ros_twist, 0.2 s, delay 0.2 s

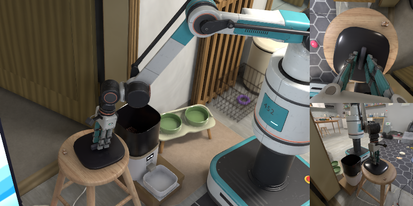R 691 -362 505, 17 -2 -98, -7 -100 0, 30. Camera 1275 722 1851, -45 -58 -68, -82 57 6

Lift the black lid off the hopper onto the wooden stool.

twist: {linear: {x: -0.014, y: -0.001, z: 0.007}, angular: {x: -0.06, y: -0.65, z: 0.00}}
gripper: {position: 0.030}
